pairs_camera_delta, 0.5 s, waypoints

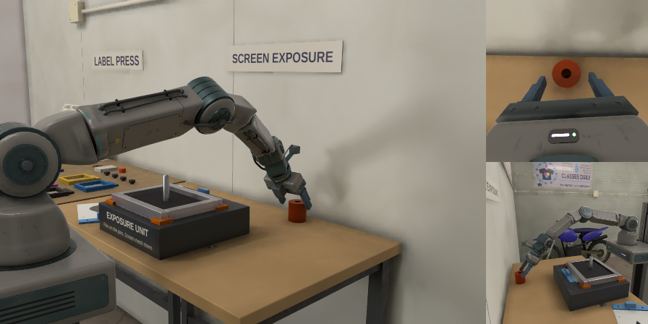R 158 122 1442, 39 69 61, 76 13 -63, 84. Camera 446, 1 -98 -19

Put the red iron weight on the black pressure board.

position x=+16 y=+37 z=+28 rotation rx=+0.1 ry=+0.0 rz=-0.1 grip=-35
